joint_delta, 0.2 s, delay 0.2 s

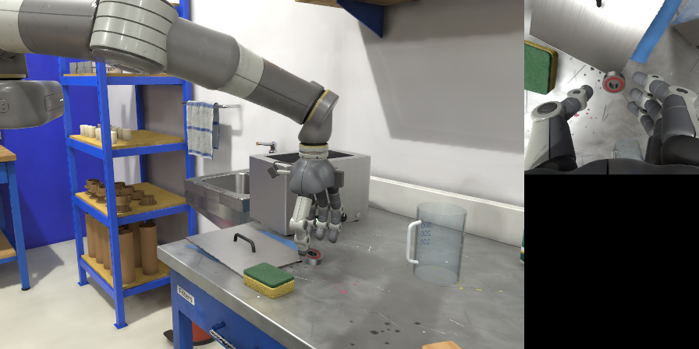R joints 52 94 73 84 113 -84 -167, 668 -99 845, 2 2 -100, 71 71 3, 65, tips 0 -45 176, 30 43 178, 0 43 178, -30 43 178. Torso joints 893. Camera 332 -926 1179, 26 94 -22, 96 -26 0

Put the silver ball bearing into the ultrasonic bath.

R488504488493493516547501t500500500i500500500m500500500r500500500
